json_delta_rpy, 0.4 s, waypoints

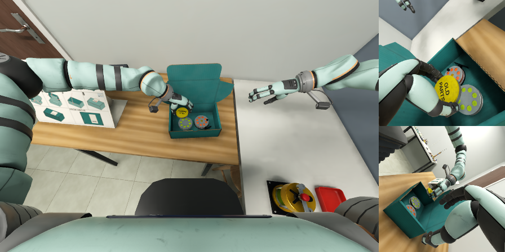R 440 -262 220, 19 37 -91, -8 93 36, 62, tips 13 2 104, 18 76 105, 3 77 105. L 459 31 119, -1 -1 -100, -16 99 0, 47, tips 13 -10 104, 17 -70 105, 4 -70 105. Base. Head 0 53. Camera 126 -2 580, 50 0 -87, 0 -100 0

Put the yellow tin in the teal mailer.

{"right": {"position": {"x": -0.5, "y": 0.6, "z": 0.4}, "grip": 0.77, "thumb": {"thumb_x": 0.4, "thumb_y": 0.3, "thumb_z": -0.5}, "index": {"index_x": 0.0, "index_y": 0.2, "index_z": 0.0}, "middle": {"middle_x": 0.0, "middle_y": -0.5, "middle_z": -0.1}}, "left": {"position": {"x": 6.0, "y": -9.7, "z": -59.1}, "rotation": {"roll": 0.4, "pitch": -0.5, "yaw": -0.2}, "grip": 0.40, "thumb": {"thumb_x": 1.7, "thumb_y": -20.8, "thumb_z": -2.7}, "index": {"index_x": 0.0, "index_y": 13.5, "index_z": -1.5}, "middle": {"middle_x": 0.7, "middle_y": 6.2, "middle_z": -1.0}}, "base": {"forward": 0.1, "left": -0.3, "turn_left": 0.0}}
